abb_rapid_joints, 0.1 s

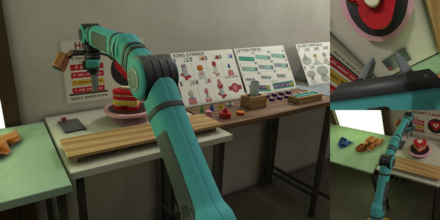R joints -2 35 51 0 95 -67, 983 34 162, 0 -1 -100, -94 35 0, 57. Camera -282 360 460, 84 -45 -30, -47 -88 -1
MoveAbsJ [-2.2,34.7,50.6,-0.4,94.6,-67.2], vmax, fine, tool0;
g_MoveTo 57.3;

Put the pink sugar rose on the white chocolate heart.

MoveAbsJ [-5.5,37.8,48.5,0.1,93.5,-72.2], vmax, fine, tool0;
